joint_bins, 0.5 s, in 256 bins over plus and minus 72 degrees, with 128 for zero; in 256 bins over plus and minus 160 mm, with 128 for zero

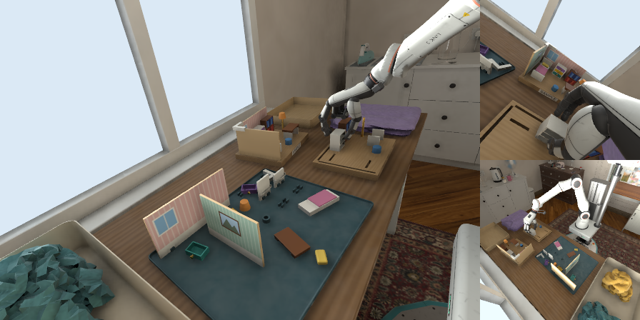R joints 47 16 107 42 44 -95, 558 -343 86, 10 2 -99, 99 -3 10, 50, tips 21 31 177, 33 102 178, 9 102 178, -14 57 93, -31 56 84. Torso joints 357. Base. Camera 267 529 486, 60 -65 -47, -78 -61 -14

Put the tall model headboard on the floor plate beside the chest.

128 121 121 113 138 141 93 128 128 128 128 128 128 128 128 128 128 128 128 128 127 129 128 128 128 128
